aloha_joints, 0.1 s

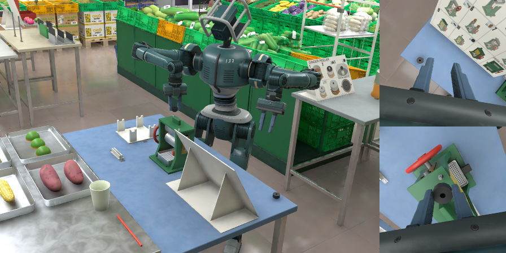R joints 107 30 -99 103 -76 86 -149, 433 -92 1112, 0 0 -100, -64 77 0, 30. L joints 106 65 -94 85 -92 77 18, 566 416 1165, 43 -1 -90, -4 -100 -1, 31. Torso joints 481. Base. Camera 2138 851 1861, -82 -41 -40, -46 89 3
[1.846, 1.135, -1.642, 1.484, -1.613, 1.338, 0.313, 0.28, 1.870, 0.530, -1.733, 1.795, -1.323, 1.505, -2.601, 0.28, 0.481, 0.000, 0.000, 0.000]

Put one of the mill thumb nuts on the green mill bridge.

[1.846, 1.135, -1.642, 1.484, -1.613, 1.338, 0.313, 0.28, 1.850, 0.554, -1.748, 1.835, -1.350, 1.482, -2.587, 0.00, 0.481, 0.000, 0.000, 0.000]
